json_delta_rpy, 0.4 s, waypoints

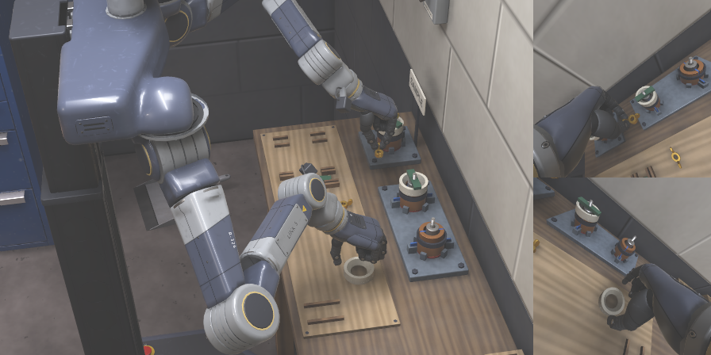R 412 -156 48, 0 5 -100, 100 0 0, 47, tips 16 4 124, 15 90 125, 6 43 74, -10 40 66, -22 39 60. L 505 80 136, 3 -3 -100, -100 3 -3, 0, tips 15 -39 124, 16 -54 125, 7 -44 64, -10 -42 57, -22 -41 52. Base. Camera 112 -1357 1299, 8 76 -64, 99 -14 -5

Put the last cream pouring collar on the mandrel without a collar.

{"right": {"position": {"x": 0.3, "y": 0.1, "z": -0.2}, "thumb": {"thumb_x": 0.0, "thumb_y": 0.1, "thumb_z": 0.0}, "index": {"index_x": 0.0, "index_y": 0.1, "index_z": 0.0}, "middle": {"middle_x": 0.0, "middle_y": 0.0, "middle_z": 0.1}, "little": {"little_x": 0.2, "little_y": 0.0, "little_z": 0.1}}, "left": {"position": {"x": 69.0, "y": -48.0, "z": -12.1}, "rotation": {"roll": -1.8, "pitch": -2.5, "yaw": -25.1}, "thumb": {"thumb_x": 0.5, "thumb_y": -5.9, "thumb_z": -1.7}, "index": {"index_x": 0.7, "index_y": 6.0, "index_z": -2.5}, "middle": {"middle_x": 0.0, "middle_y": -0.1, "middle_z": 0.5}, "ring": {"ring_x": -0.2, "ring_y": -0.3, "ring_z": -0.2}, "little": {"little_x": 0.4, "little_y": 0.0, "little_z": -0.1}}, "base": {"forward": 0.0, "left": -0.1, "turn_left": 0.0}}
